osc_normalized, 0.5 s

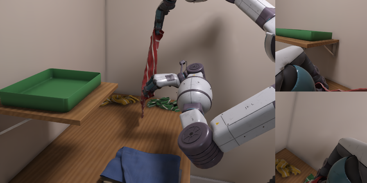R 667 -363 551, 16 1 -99, 21 -98 3, 0, tips 20 48 154, 30 62 155, 6 61 154. L 662 -125 276, 67 -21 -71, -58 -74 -33, 0, tips 21 -48 154, 31 -63 155, 6 -61 155. Base. Camera 468 974 669, 20 -92 -33, -97 -23 4

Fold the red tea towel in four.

[-0.065, -0.140, -0.158, -0.125, -0.067, 0.451, 1.00, 0.000, 0.000, 0.000, 0.000, 0.000, 0.000, 0.000, 0.000, 0.000, -0.066, 0.154, 0.151, 0.238, 0.119, -0.217, 1.00, 0.000, 0.000, 0.000, 0.000, 0.000, 0.000, 0.000, 0.000, 0.000, 0.000, 0.000, 0.000]
